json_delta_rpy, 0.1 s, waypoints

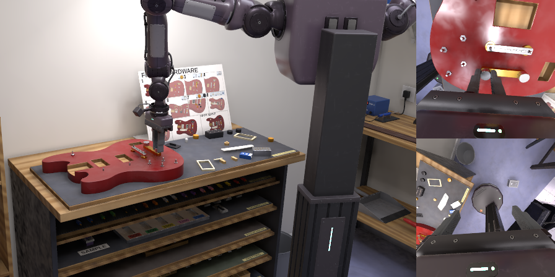R 305 -191 438, 0 1 -100, -51 -86 -1, 110. L 228 491 89, 0 0 -100, 90 43 0, 21. Base. Camera -1466 696 714, 92 -21 -32, -20 -98 5

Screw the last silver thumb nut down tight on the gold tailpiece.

{"right": {"position": {"x": 0.0, "y": 0.2, "z": 0.1}}, "left": {"position": {"x": 0.1, "y": 0.1, "z": -0.1}, "rotation": {"roll": -0.1, "pitch": 0.0, "yaw": -26.0}, "grip": 0.00}, "base": {"forward": 0.6, "left": 0.3, "turn_left": 0.0}}
